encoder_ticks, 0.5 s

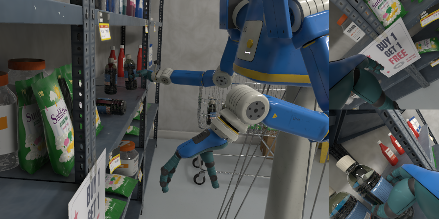R joints -5 29 30 76 -7 -6 121, 515 -694 104, 99 -1 -15, -1 -100 -3, 53, tips 13 14 124, 20 82 125, 4 83 125. L joints -19 25 23 118 39 -71 -12, 396 431 38, 0 0 -100, -100 0 0, 96, tips 15 12 123, 21 -106 124, 4 -106 125. Torso joints 741. Base. Camera 550 1051 384, -13 -96 -26, -99 12 5
1989,2378,2389,2909,1965,1982,3430,53,13,14,124,20,82,125,4,83,125,1832,2335,2305,3392,2496,1244,1914,96,15,12,123,21,-106,124,4,-106,125,741,0,0,2048

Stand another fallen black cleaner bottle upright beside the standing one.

2133,2335,2504,2686,1912,2189,3366,39,19,42,118,20,61,122,4,73,123,1829,2334,2308,3393,2499,1246,1911,96,15,12,123,21,-106,124,4,-106,125,741,0,0,2048
